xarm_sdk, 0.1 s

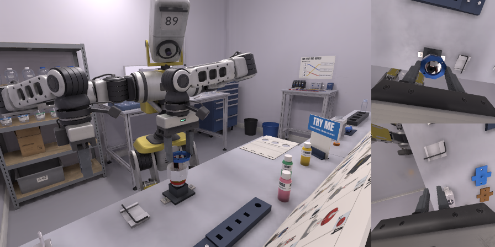R 366 -365 162, 0 0 -100, 99 13 0, 19. L 388 -122 149, 0 0 -100, 13 -99 0, 59. Base. Camera 860 -354 394, -84 45 -28, 48 87 -4
right.set_servo_cartesian([365.6, -364.9, 161.8, 179.7, -0.2, 97.2])
right.set_gripper_position(147)
left.set_servo_cartesian([388.5, -122.1, 148.5, -179.9, 0.1, 7.5])
left.set_gripper_position(454)
base.move(0.0, 0.0, 0.0)

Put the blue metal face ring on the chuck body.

right.set_servo_cartesian([365.5, -365.0, 161.8, 179.8, -0.1, 97.2])
left.set_servo_cartesian([386.4, -121.7, 148.5, -179.9, 0.1, 7.5])
left.set_gripper_position(377)
base.move(-0.2, 0.0, 0.0)
